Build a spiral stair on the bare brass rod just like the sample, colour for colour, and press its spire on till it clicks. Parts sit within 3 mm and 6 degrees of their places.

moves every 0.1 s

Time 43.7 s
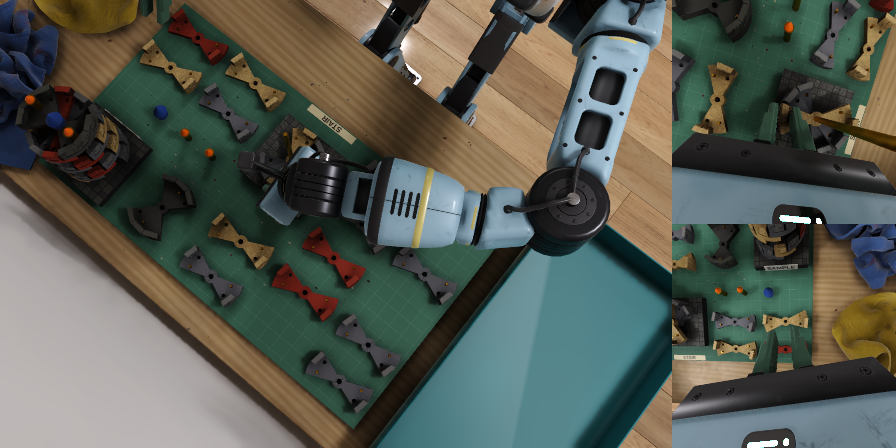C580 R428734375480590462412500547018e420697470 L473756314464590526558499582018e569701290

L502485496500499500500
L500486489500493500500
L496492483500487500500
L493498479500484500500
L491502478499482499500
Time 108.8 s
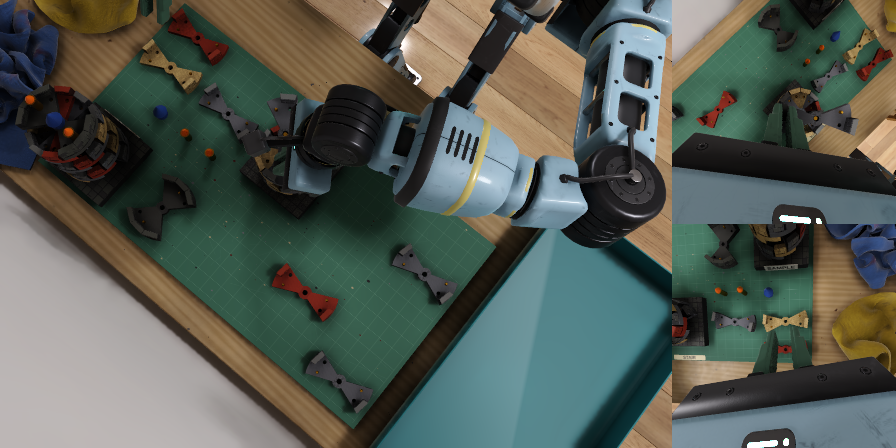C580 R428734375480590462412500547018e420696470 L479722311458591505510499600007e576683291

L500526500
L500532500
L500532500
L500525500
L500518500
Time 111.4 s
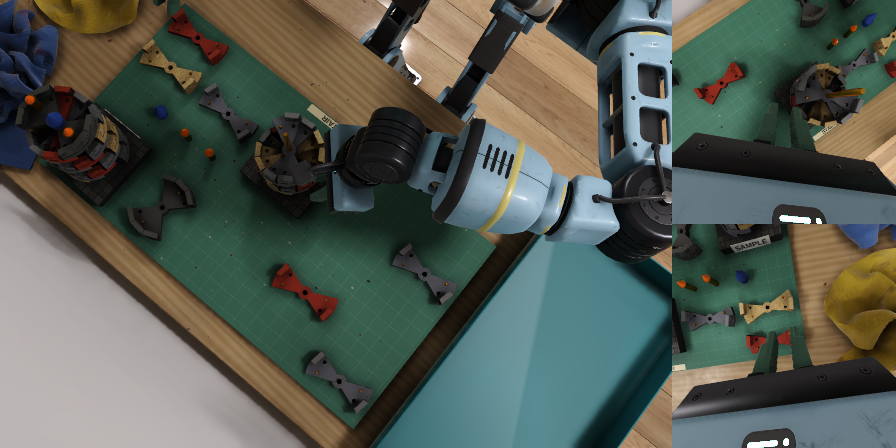C580 R429748388473590467423500563018e423702480 L494734305457590497492499600018e591690286

R502527524500511500500 L550499477500481500500e548497501
R501518516501508499500 L550500477500481499500e549500503
R501509508 L550500476500481499500e546502506
R501504503500501500500 L550501476501481499500
L550499477500481499500
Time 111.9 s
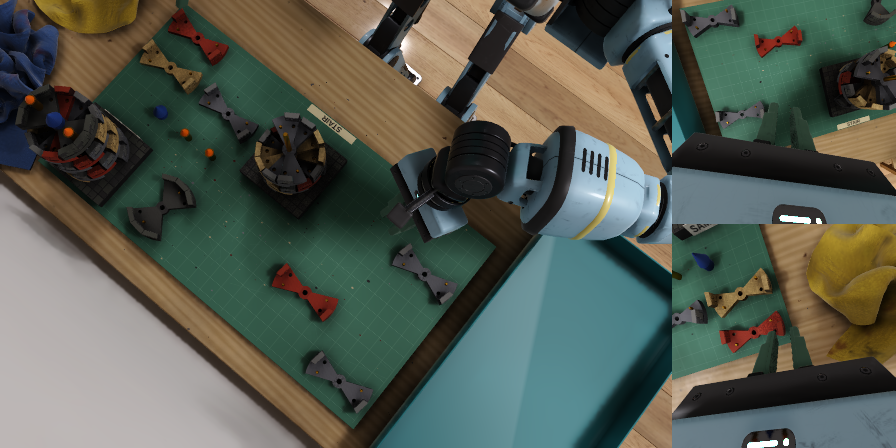C580 R430757395470591471431500572018e426705486 L521734292461591482457499590018e618691288

L548499478500482499500
L538500482500486500500
L527500487500490500500
L514500493500495499500
L504500498500498499500
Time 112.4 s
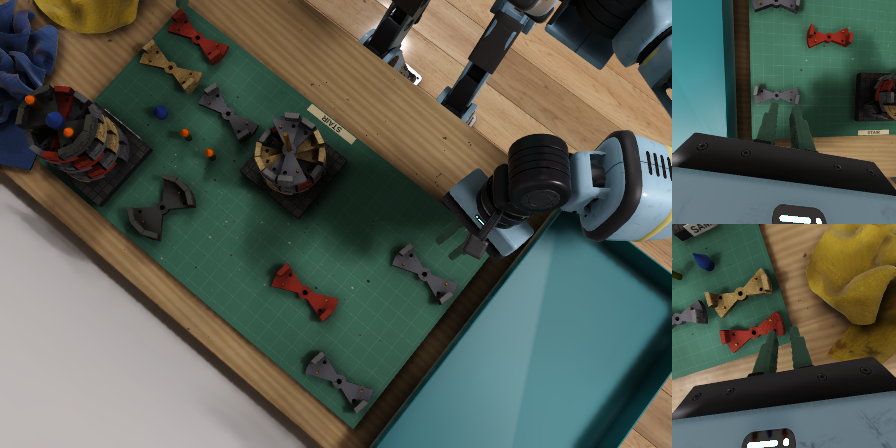C580 R430756395470591470431500572018e426705486 L539734284467591474437499578018e633695293

hold
hold
R500505498500502500500
R501511496500503500500
R500515494500503500500
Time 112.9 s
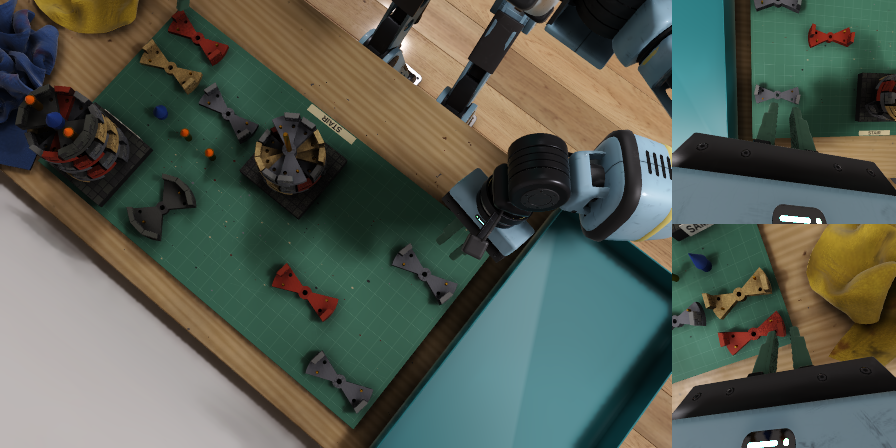C580 R430759395469591471433500574018e425706484 L539734284467591474437500578018e633695293

R498517494500503500500
R497515495
R498512497
R499506498
hold
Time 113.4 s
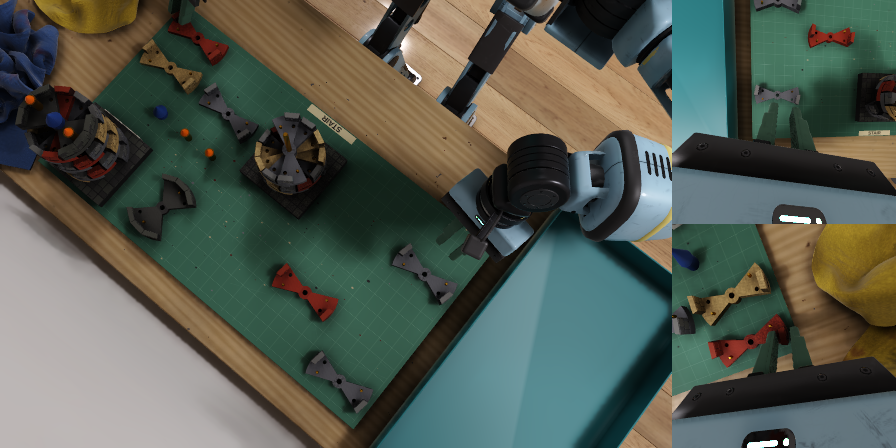C580 R429766392468591472435500576018e423707481 L539734284467591474437500578018e633695293

R500500500
R500500500500500500482
hold
hold
hold
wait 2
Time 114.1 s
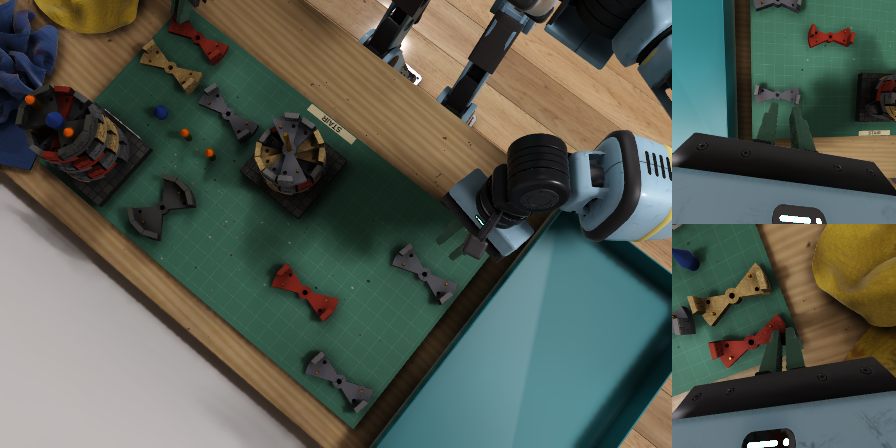C580 R429766392468591472435500576007e423707480 L539734284467591474437500578018e633695293

R501491500
R503481498500501500500
R512472493500502500500e495489485
R521467487500502500500e491483473
R528467482500503500500
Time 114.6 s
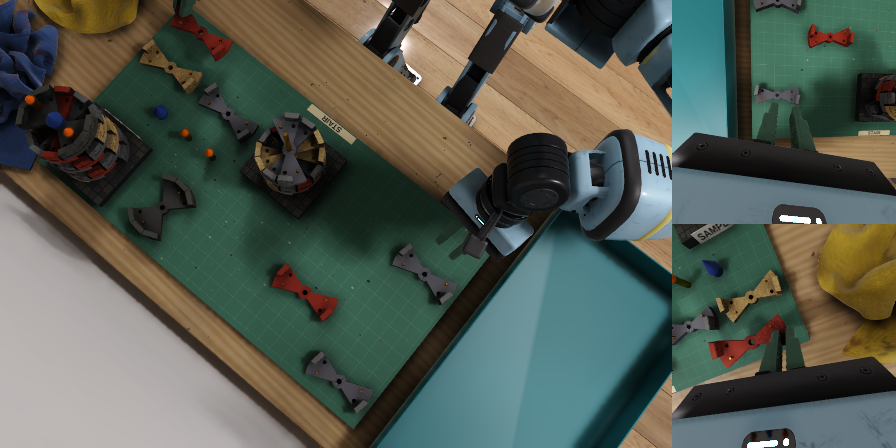C580 R434754389467590473436500577007e421703475 L539733284467591473437500578018e633694293

R533470480500503500500
R535471478500503500500
R535471478500503500500
R535471478500504499500
R534472479500504499500e506472450
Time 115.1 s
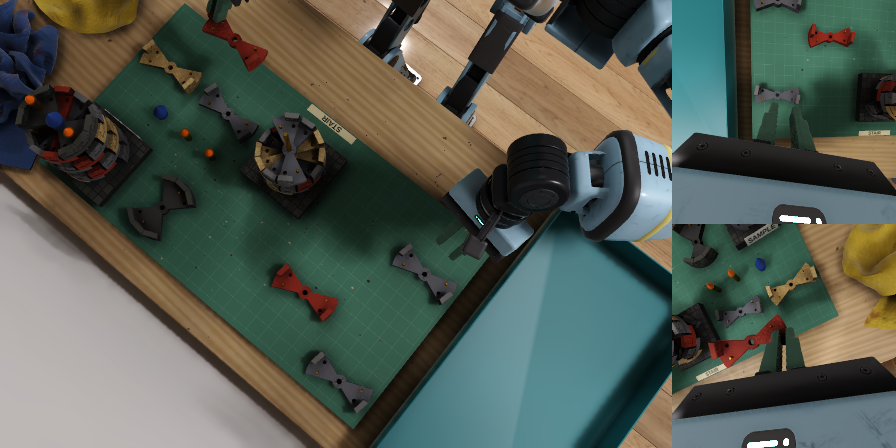C580 R452738378466591475442500581007e418692448 L539734284467591474437500578018e633695293

R534472479500503500500
R535471478500503500500
R534473475500504500500
R532476471500504500500
R529479466500503500500e525479457
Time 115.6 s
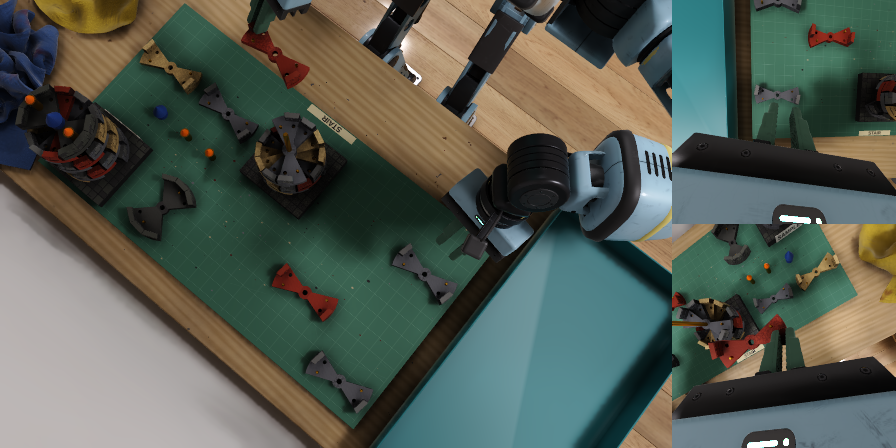C580 R470724365464591478447500585007e427678421 L539734284467591474437500578018e633694293

R525483462500503499500e526483461
R521488459499504499500e526489463
R516492458499503500500e525494466
R511496465499502500500
R506499476499502500500
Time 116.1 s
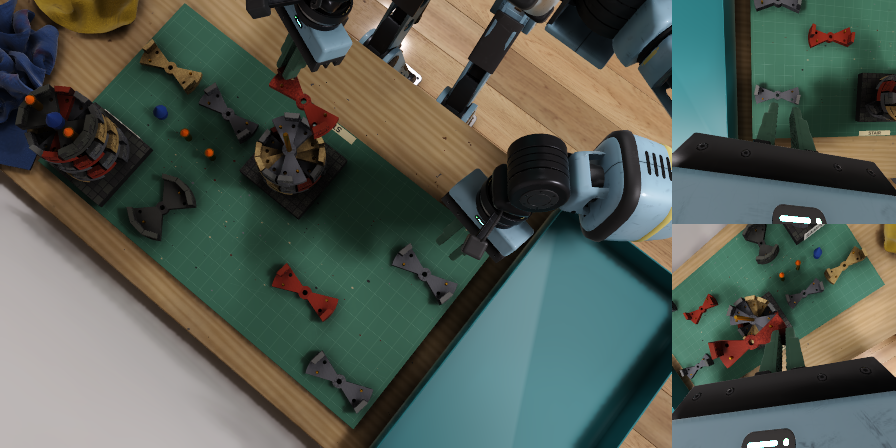C580 R481718344463591480453500588007e440672402 L539734284467591474437500578018e633695293

R502500488
hold
hold
hold
hold
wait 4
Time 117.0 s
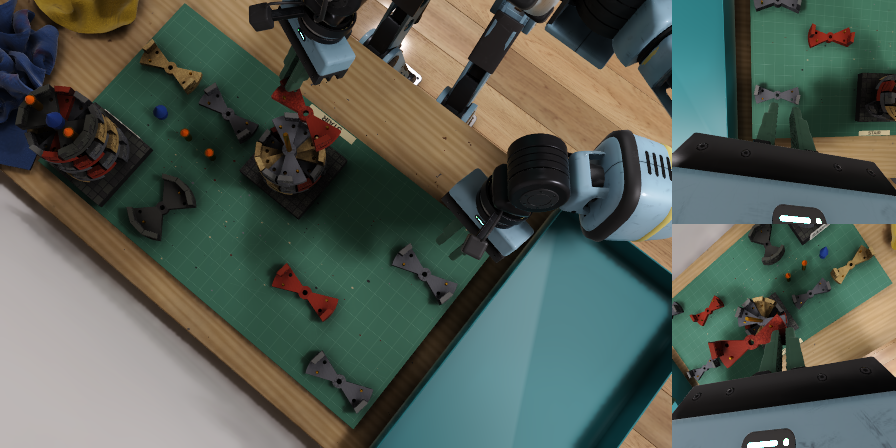C580 R481718341463591480454501589007e442672400 L539734284467591474437500578018e633695293

R498500496500501500500
R496500493500503500500
R496501492500504501500e504496498
R497501493499504501500e505493499
R498500496e503495500
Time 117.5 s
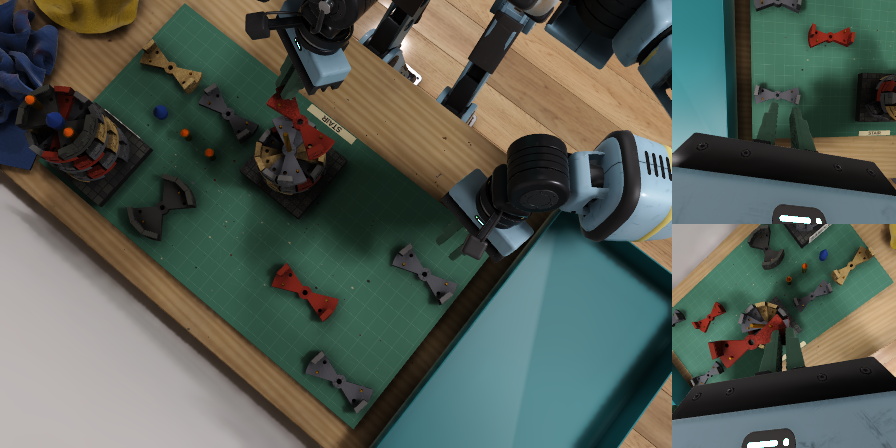C580 R480718338461590482458500591007e444671399 L539734284467591474437500578018e633695293

hold
hold
hold
hold
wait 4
R491501495
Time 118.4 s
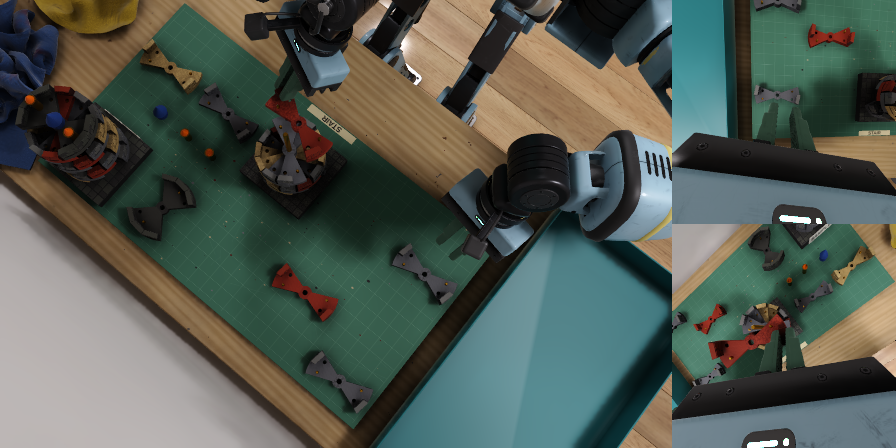C580 R479718337461590481459501591007e444671399 L539734284467591474437500578018e633695293

R484502492501500499500
R486504494
R494506497
R499508499
R500510500
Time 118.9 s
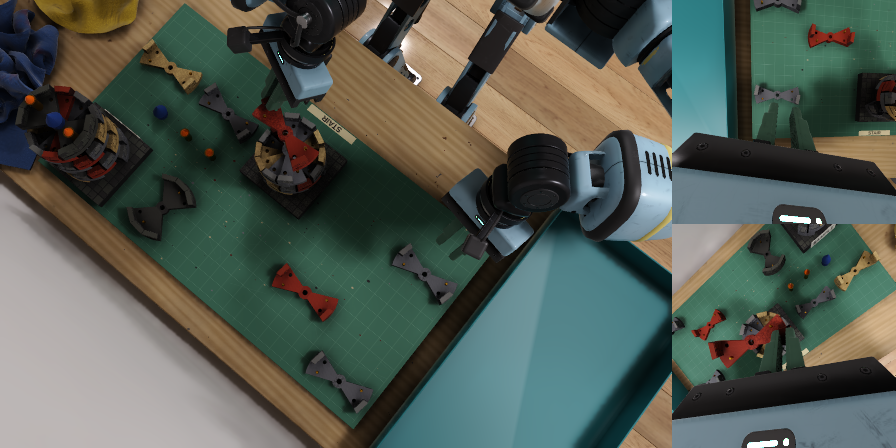C580 R475721335462591482459500591007e442673399 L539734284467591474437500578018e633695293

R500507500
R500503500
hold
hold
R500512500
R500523500
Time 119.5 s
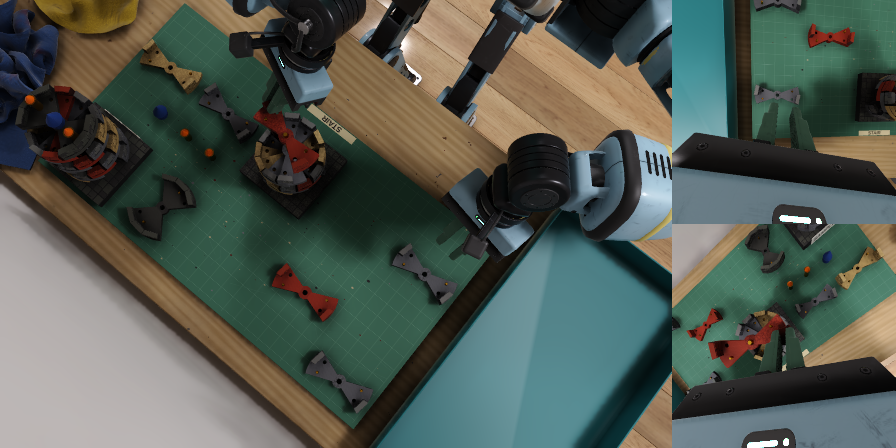C580 R474726335462591483459500591007e441675399 L539734284467591474437500578018e633695293

R500528499
R500526499e498510497
R500522500
R500517500
R500513499
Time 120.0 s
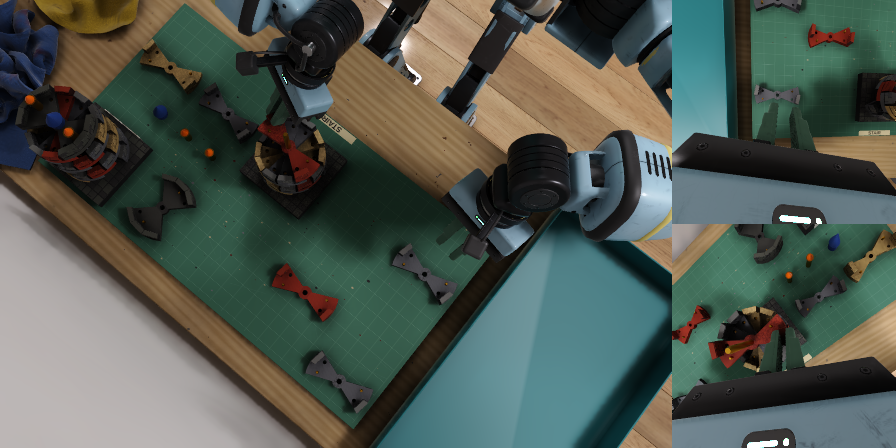C580 R474738335462591482459500591007e440681397 L539734284467591474437500578018e633695293

R500510499
R500506500
hold
hold
R500500499500500500500
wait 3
R500500500
hold
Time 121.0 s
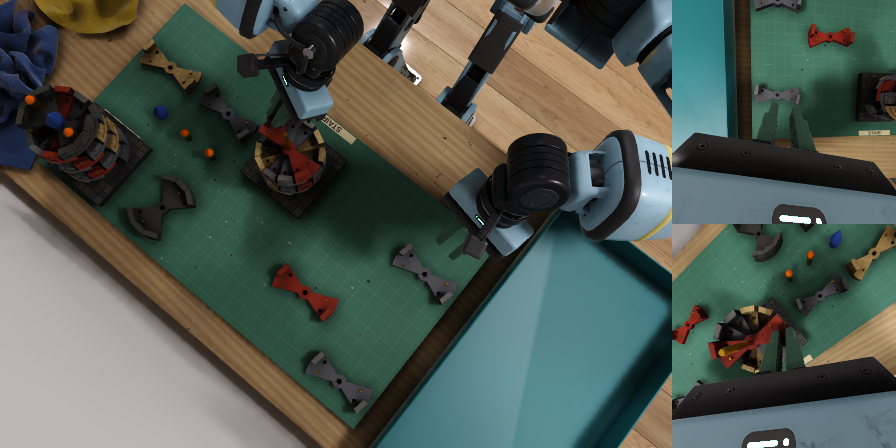C580 R474739335461590482459501591007e439682397 L539734284467591474437500578018e633695293

hold
hold
R500500500500500500511
hold
hold
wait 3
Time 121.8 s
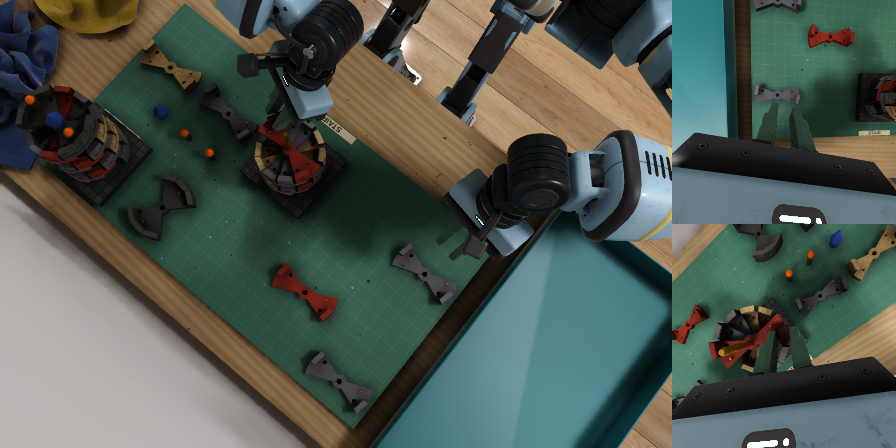C580 R474739335461590482459501591018e439682397 L539734284467591474437500578018e633695293

R502491500
R501482503501499500500
R490474513501497500500
R477475523500496500500
R470497527500495500500
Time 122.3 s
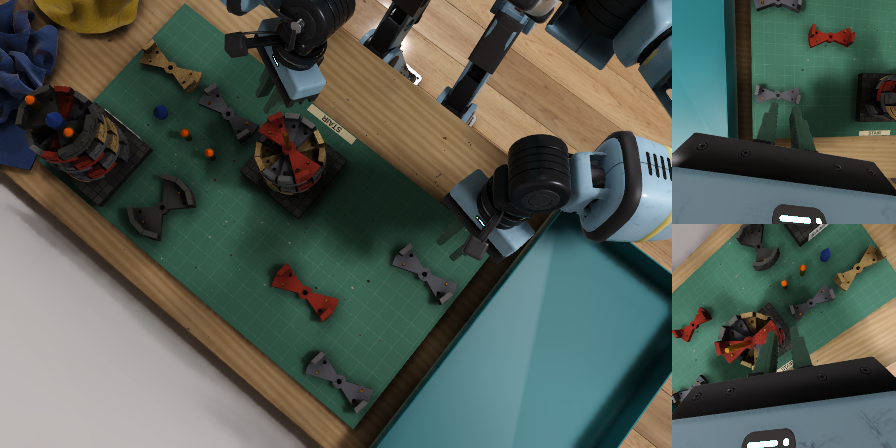C580 R470730340462591481455500589018e436678404 L539734284467591474437500578018e633695293

R469521527500495500500
R470535525500495500500e476519535
R471538524500495500500
R472538523500495500500
R473538523501495500500
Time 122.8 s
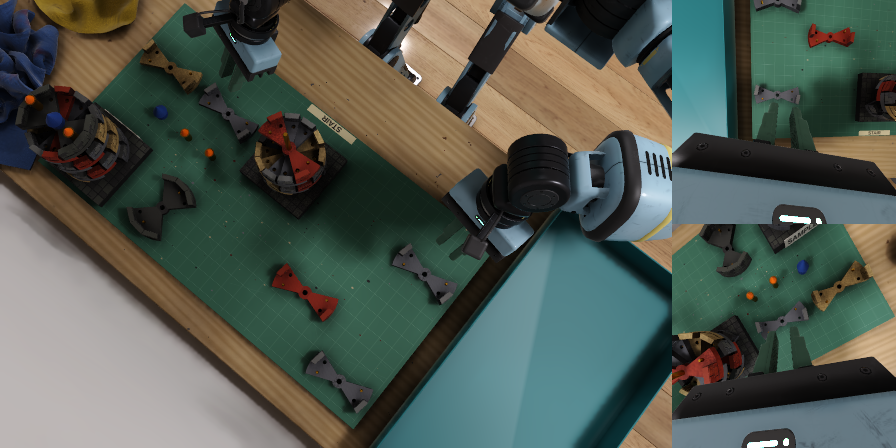C580 R456744353464591477448500585018e423689424 L539734284467591474437500578018e633695293

R478531519501496500500
R485521513500497500500
R493510506
hold
hold
hold
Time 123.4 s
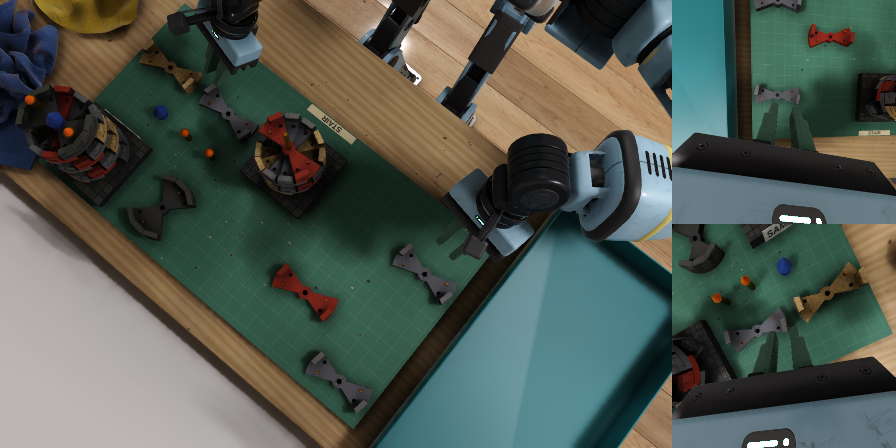C580 R447756360466591476443500582018e419695433 L539734284467591474437500578018e633695293

hold
R498505499
R496511497
R494516496
R494517495
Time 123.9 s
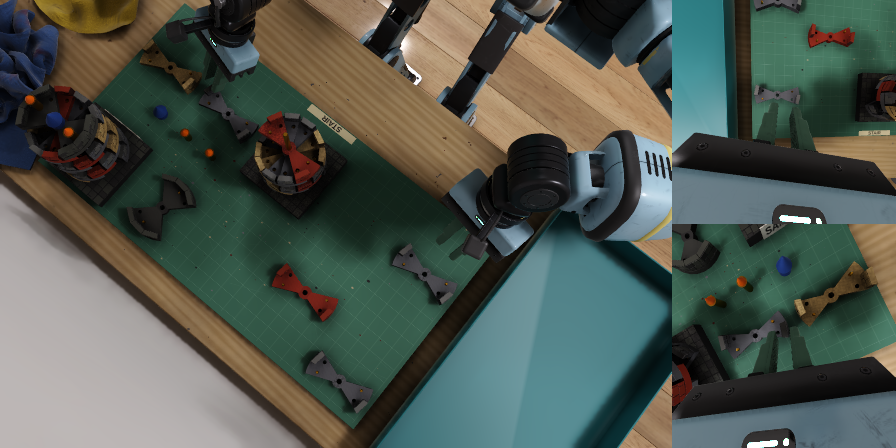C580 R446760359465591476443500582018e419698433 L539734284467591474437500578018e633695293

R495516496e501505496
R496512497
R498506499
hold
hold
R500500500500500500482
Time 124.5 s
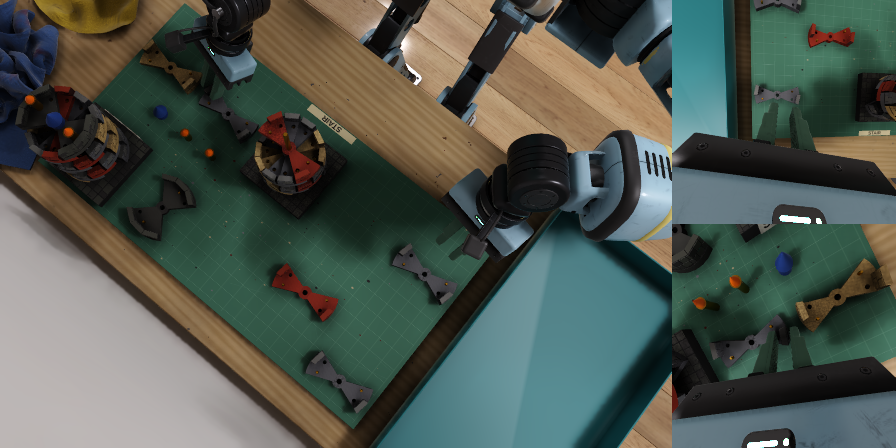C580 R444765358465591476443500582018e419699432 L539734284467591474437500578018e633694293

hold
hold
hold
hold
hold
R500490500
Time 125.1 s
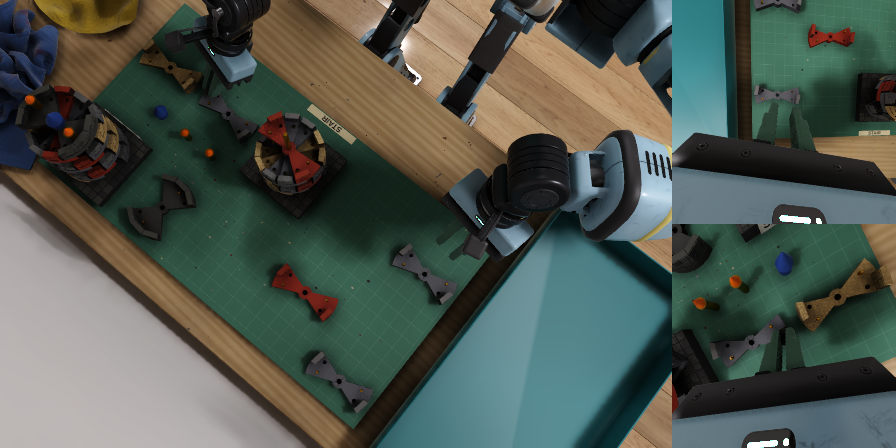C580 R444765358465591476443500582007e419700432 L539734284467591474437500578018e633694293

R501478499500499500500
R502463498500497500500
R504453497500496500500
R506448496500495500500
R507448495500494500500e506471502
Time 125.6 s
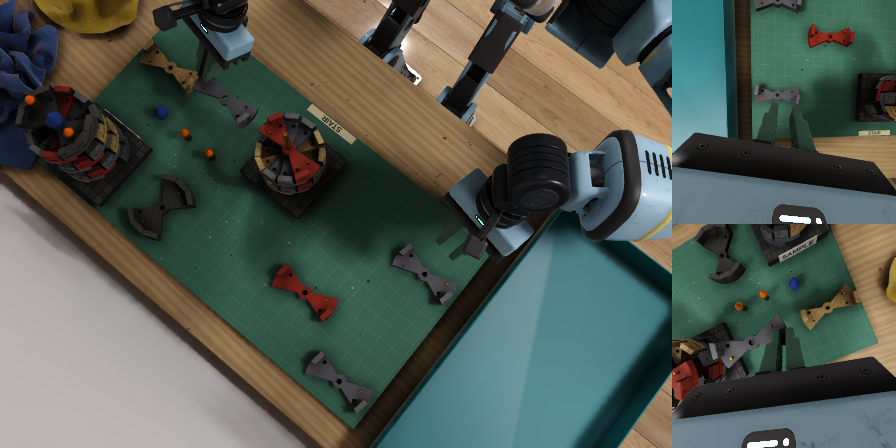C580 R446742356467591473437500578007e420690434 L539734284467591474437500578018e633694293

R507448494500493500500
R508447494500493500500
R511449492500493500500
R516453488500492500500
R526467479500492500500e514479477
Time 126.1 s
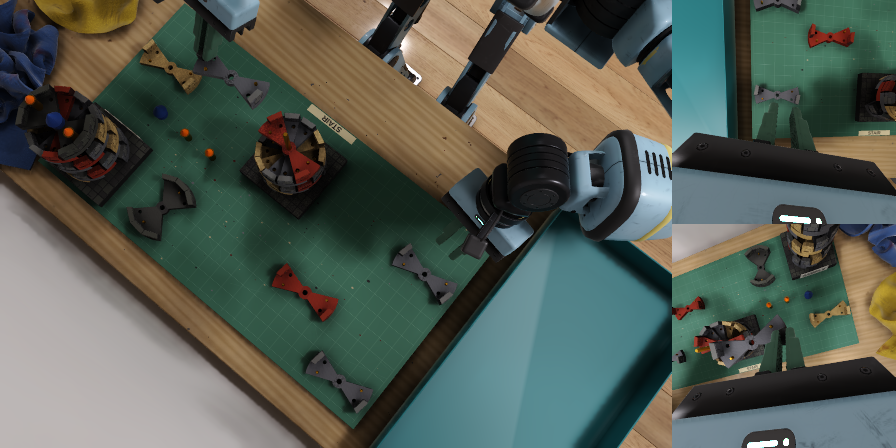C580 R453716351471591469427500568007e424677432 L539734284467591474437500578018e633695293

R535482472500492500500e517483466
R539497468500492500500e518490461
R539507469500493500500
R530513477500495500500
R520512485499496500500
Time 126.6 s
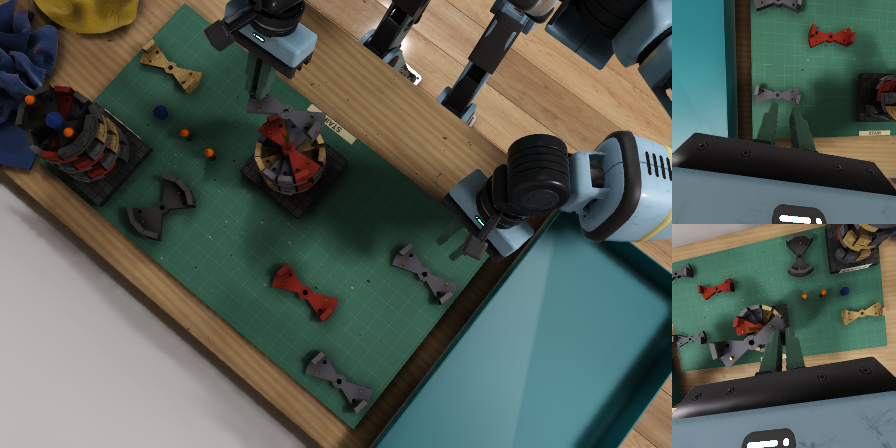C580 R471717336475591467419500559007e433672413 L539734284467591474437500578018e633695293

R509507493
R502502498
hold
R500500500
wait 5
R495500492
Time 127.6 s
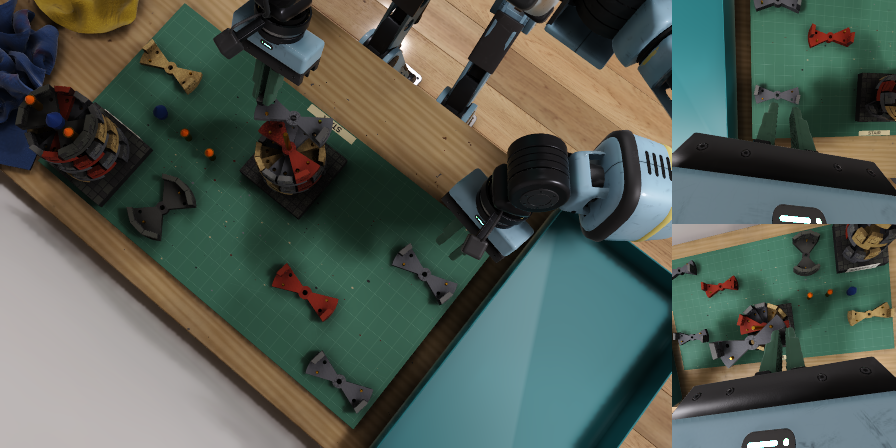C580 R473718335475591465419500558007e434673410 L539734284467591474437500578018e633695293

R490501486500500499500
R492504488
R497505495500500500500
R499508499
R500510500
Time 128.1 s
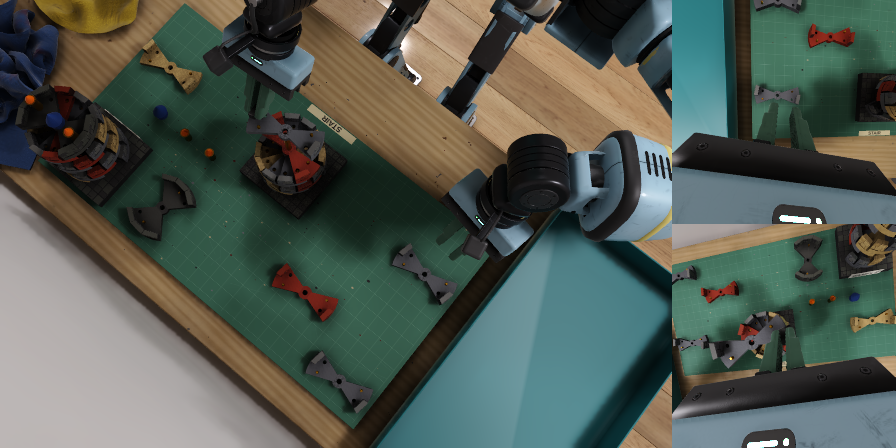C580 R470720331476591466419500558007e434676409 L539734284467591474437500578018e633695293

R500507500
hold
hold
R500519500e498506499
R500536500e496514497
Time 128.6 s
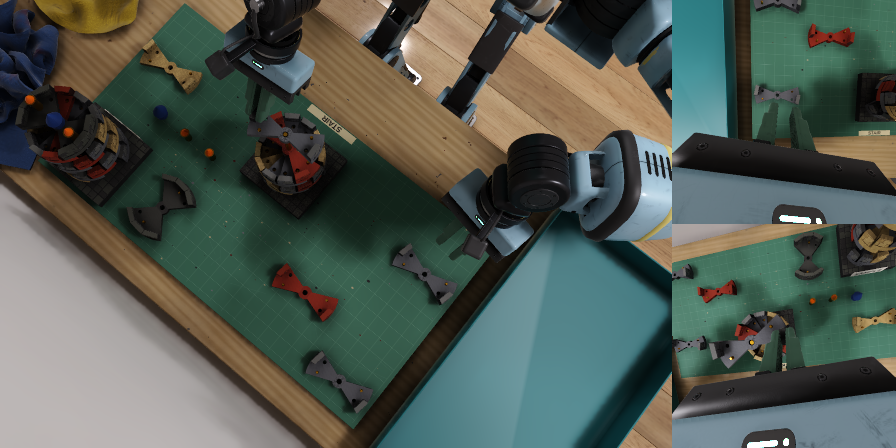C580 R470722331476591466419500558007e433677408 L539734284467591474437500578018e633695293

R500533500e497514496
R500520500
R500513500
R500511500
hold
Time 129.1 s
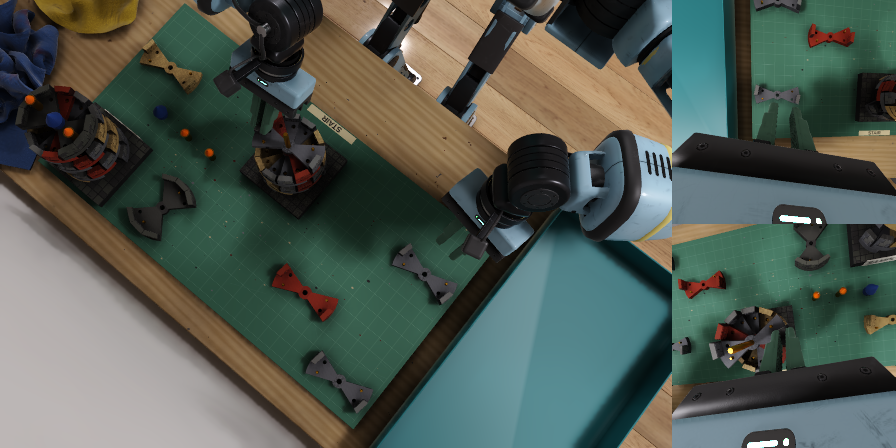C580 R470737331476591466419500558007e432683407 L539734284467591474437500578018e633695293

R501502500
hold
hold
R500500500500500500500
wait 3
R500500500500500500511
hold
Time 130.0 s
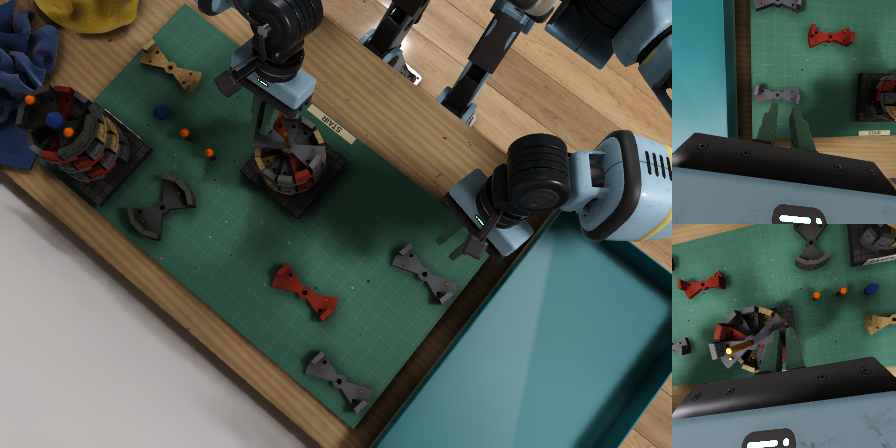C580 R470737331476591466419501558014e432683407 L539734284467591474437500578018e633695293

hold
hold
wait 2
R501491502
R500482506
R487484518500501500500
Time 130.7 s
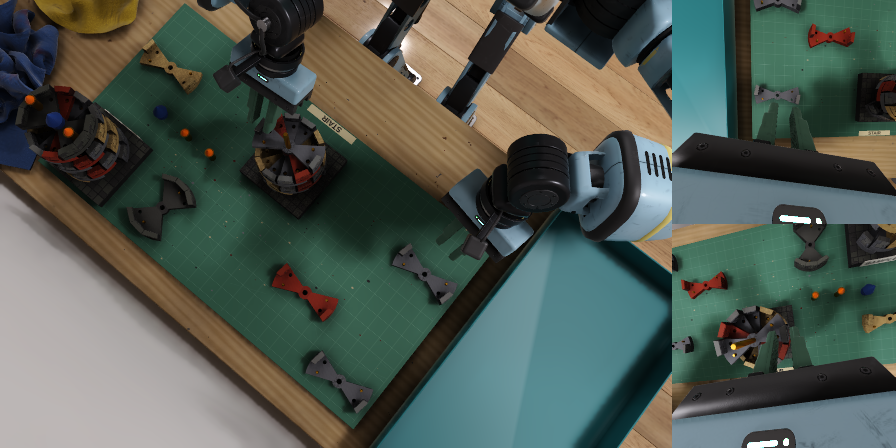C580 R470733332476591465419501558018e432681408 L539734284467591474437500578018e633695293

R472492530501503500500
R463502536500503500500e479504545
R461509536500503500500
R462516535500503500500
R463521534501504500500
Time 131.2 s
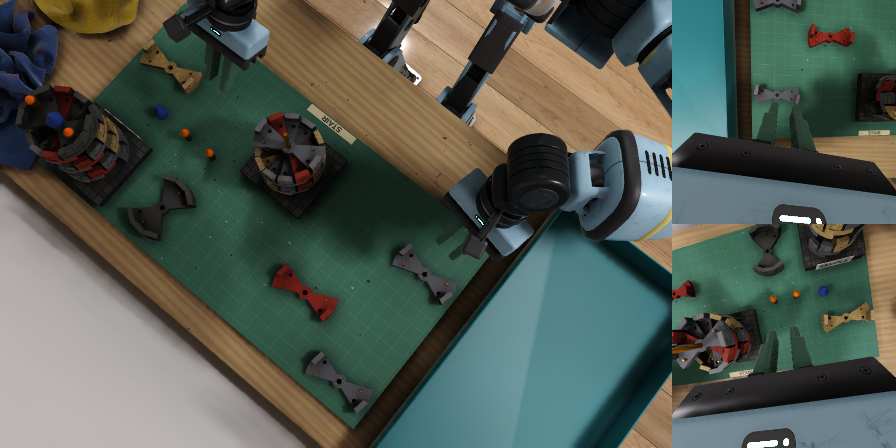C580 R452735350474591467422501562018e422685431 L539734284467591474437500578018e633695293

R463524534501504500500
R463524534500503500500e493516548
R464524534500503500500
R465523533500504501500
R464524533500504501500
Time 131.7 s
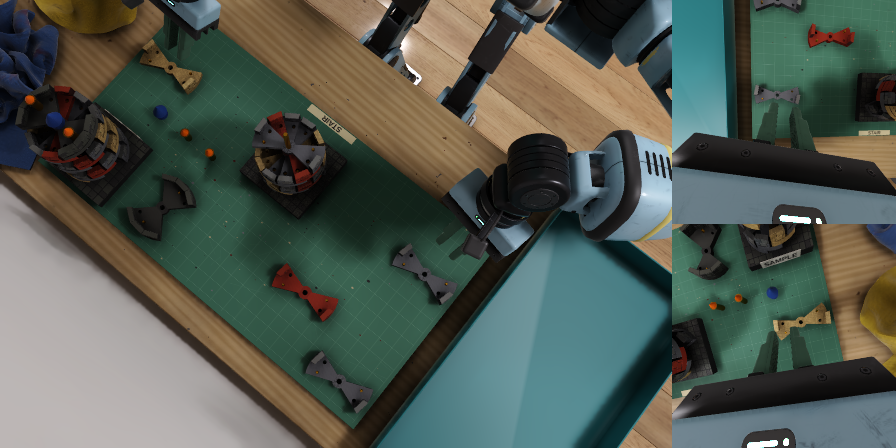C580 R432748368472591469426500568018e418695457 L539734284467591474437500578018e633695293

R466522532500503500500
R472518526
R481512518500502500500
R490506509
hold
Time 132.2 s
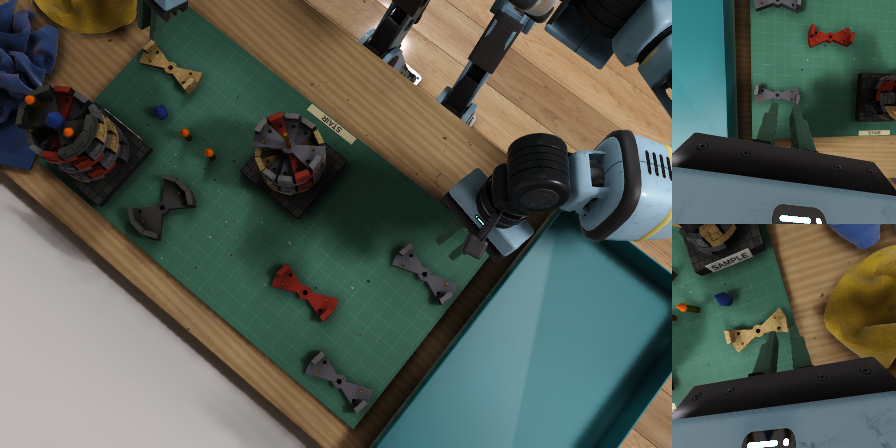C580 R420756380471591470429501570018e421702472 L539734284467591474437500578018e633695293

R500500500
hold
hold
hold
R499506498
R497512496
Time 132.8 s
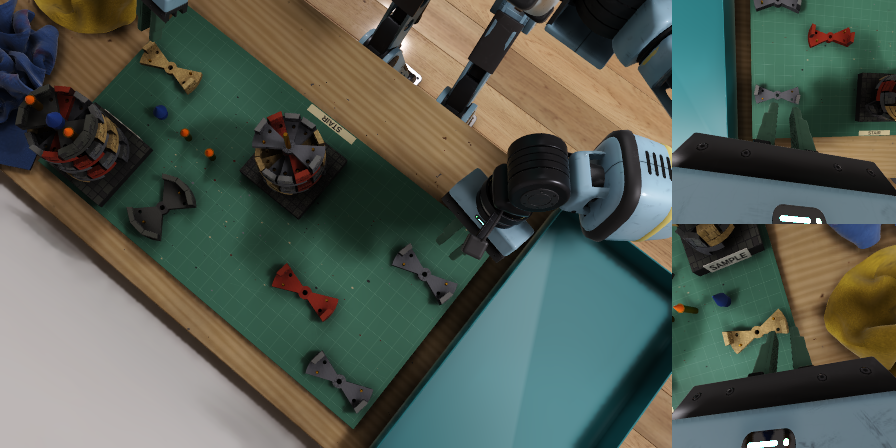C580 R419758380471591470429500570018e421702472 L539734284467591474437500578018e633695293

R496516495
R496517495e498500494
R496515496e499500493
R496511496500500501500
R498507498
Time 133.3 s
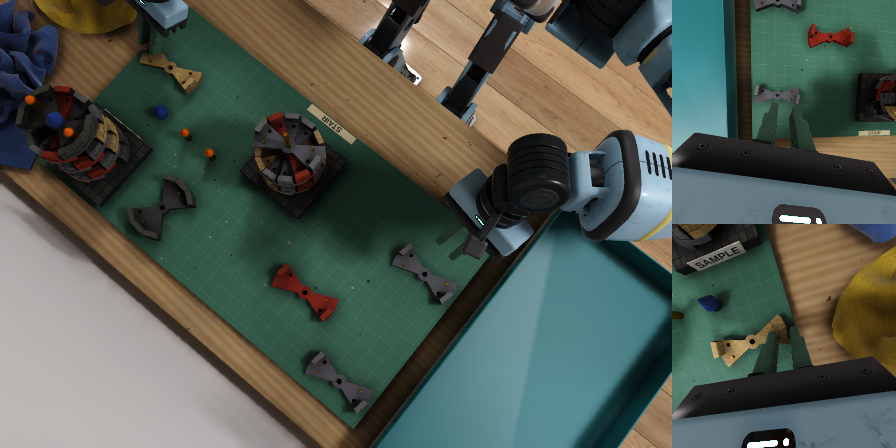C580 R417765378470591470429500570018e420703469 L539734284467591474437500578018e633694293

hold
hold
R500500500500500500482
R500500500
hold
hold
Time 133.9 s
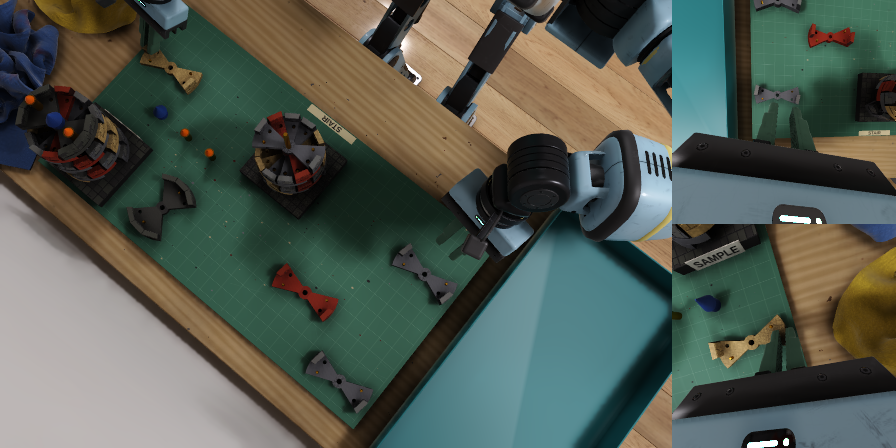C580 R417766378470591470429500570007e420703469 L539734284467591474437500578018e633694293

hold
hold
R501490499
R503480497500499500500
R511470490500496500500
R519465482500492500500
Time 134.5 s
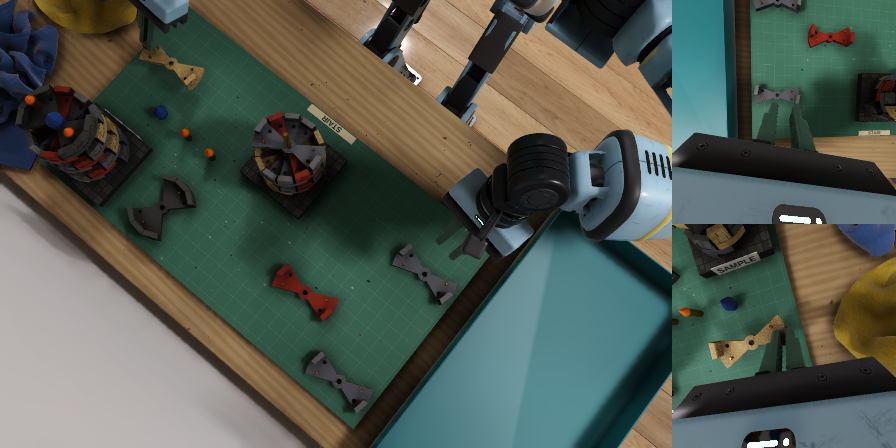C580 R420756375471590469426500567007e419701468 L539734284467591474437500578018e633694293

R526464475500489500500
R530467472500488500500e498481471
R531468472500488500500
R530468472500488500500
R530468472500487500500
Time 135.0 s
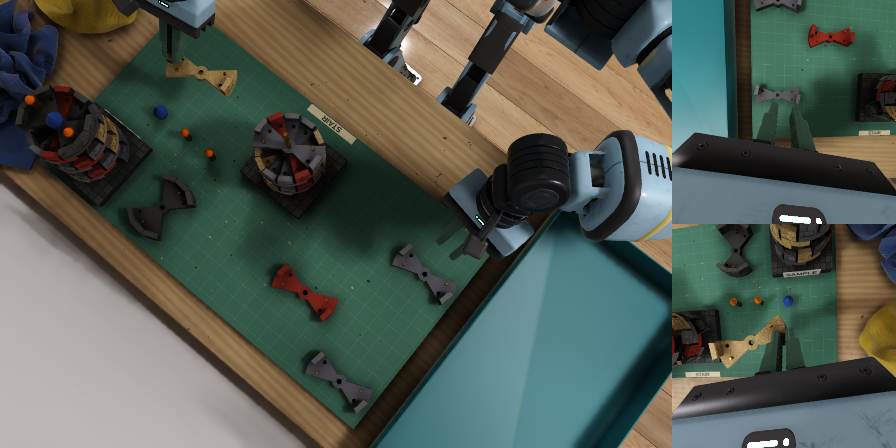C580 R434740361478591464414499551007e419692453 L539733284467591474437500578018e633695293

R531468472500487500500
R531468472500488499500
R531469471500488500500e508478468
R533473469500487500500
R535477468500487500500
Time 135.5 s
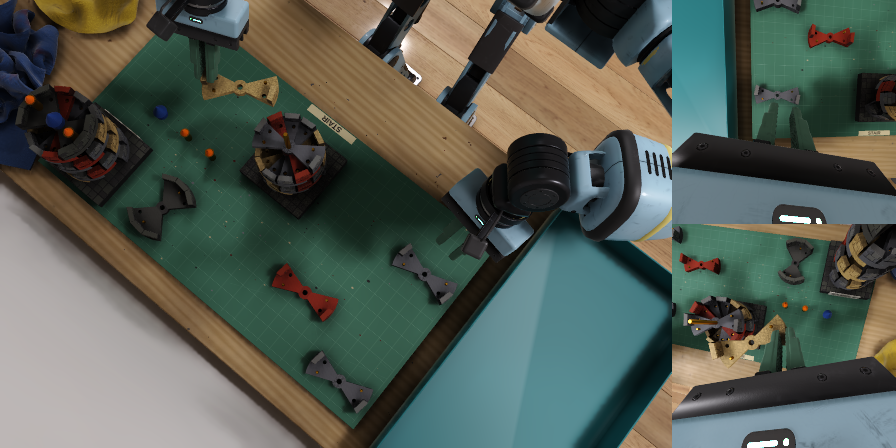C580 R453722344488591460404499527007e422681435 L539734284467591474437500578018e633694293

R536484468500487500500
R535488468499488500500e514491465
R529494474499490500500e512493473
R520497482500493500500
R510499491
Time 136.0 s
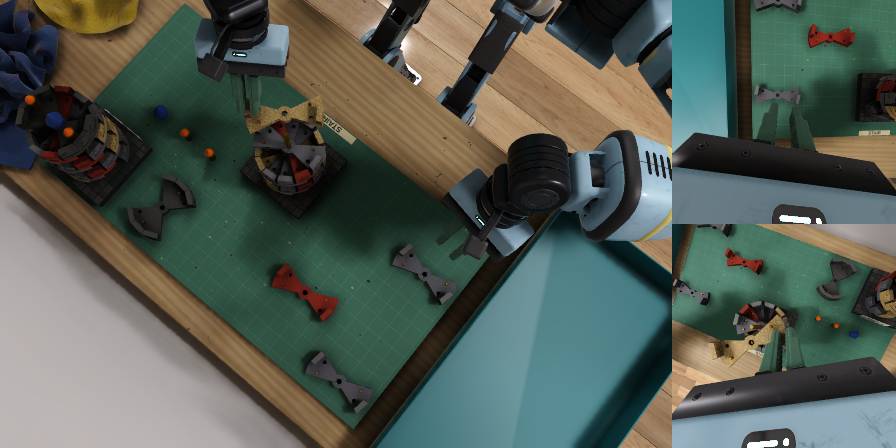C580 R468717330495591459400499509007e429677418 L539734284467591474437500578018e633695293

hold
R500500500499500499500
hold
hold
hold
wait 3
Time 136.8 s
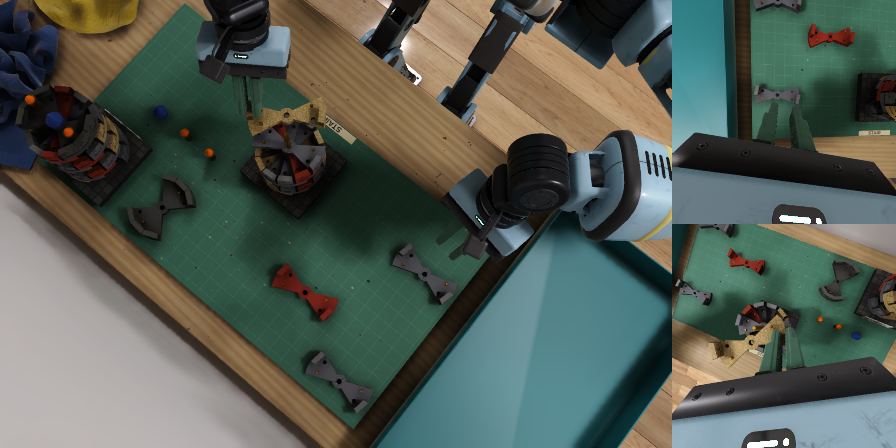C580 R468717330496591458400500509007e429677417 L539734284467591474437500578018e633695293

R499501491
R498502483499500500500
R498505486
R499506493
R500508498
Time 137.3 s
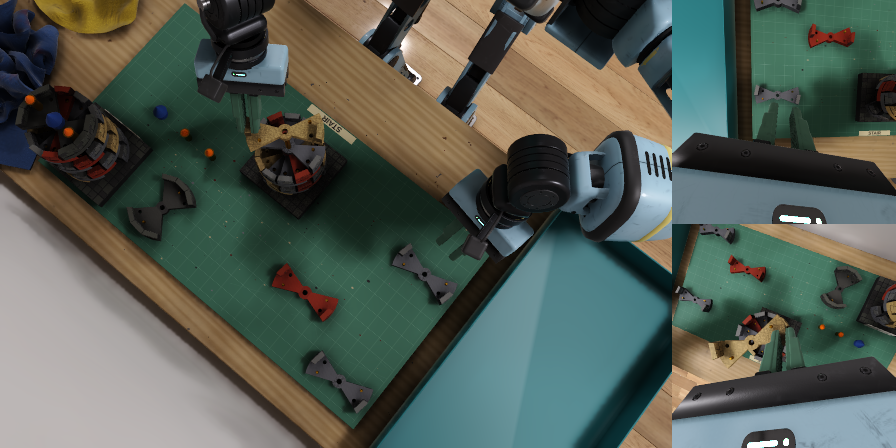C580 R467720324496590457400500509007e430679413 L539734284467591474437500578018e633695293

R500510500
R500508500
R500503500
hold
hold
R500514500
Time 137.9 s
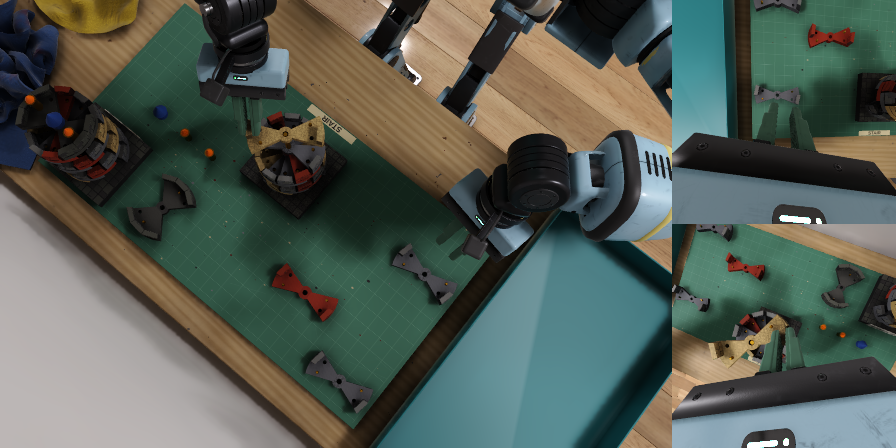C580 R467722325496590457400500509007e429680413 L539734284467591474437500578018e633695293

R500527500e497510499
R500527500
R500518500
R500514500
R500510500
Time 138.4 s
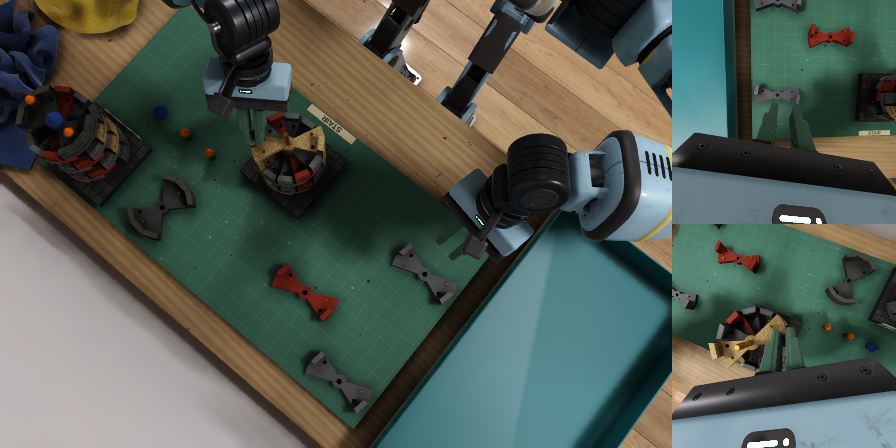C580 R467734325496590457400500509007e428685413 L539734284467591474437500578018e633695293

R500505500
R500502500
hold
hold
R500502500500500500511
hold
